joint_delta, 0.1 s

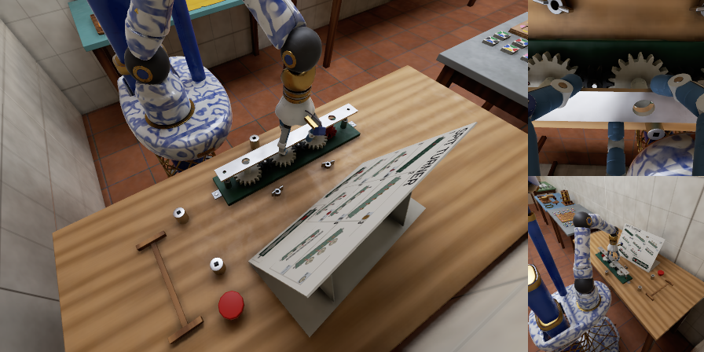R joints -59 25 -32 108 20 55 136, 403 240 926, -7 3 -100, -50 -87 1, 64, tips 0 -45 147, 39 23 146, -26 15 150. Torso joints 498. Base. Camera 773 -45 1423, -51 26 -82, 52 85 -5

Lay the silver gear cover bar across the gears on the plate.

R501506500497501505504485t500502500i496502499m510495497 B500500500
